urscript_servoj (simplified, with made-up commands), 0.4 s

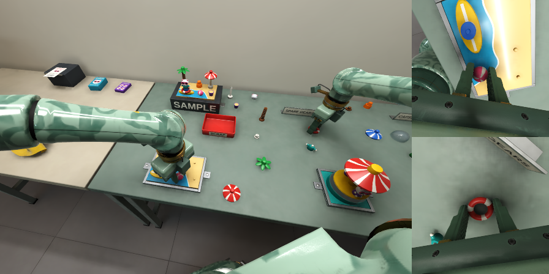R joints 96 78 -108 72 119 -79 1, 451 -597 12, 1 0 -100, 26 -97 0, 42. L joints 107 4 -114 98 114 -78 146, 424 -26 34, -1 0 -100, 53 -85 -1, 23. Torso joints 247. Base. Head -20 50. Camera 177 -26 497, 60 -22 -77, -34 -94 0
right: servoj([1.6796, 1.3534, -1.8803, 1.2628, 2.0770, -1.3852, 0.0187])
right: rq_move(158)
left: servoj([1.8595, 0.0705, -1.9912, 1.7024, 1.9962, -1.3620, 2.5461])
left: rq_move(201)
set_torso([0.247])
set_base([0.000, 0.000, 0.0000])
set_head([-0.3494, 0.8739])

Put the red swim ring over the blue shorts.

right: servoj([1.6750, 1.3498, -1.8806, 1.2546, 2.0824, -1.3796, 0.0088])
right: rq_move(181)
left: servoj([1.8390, 0.0637, -2.0003, 1.6877, 1.9755, -1.3522, 2.5418])
left: rq_move(252)
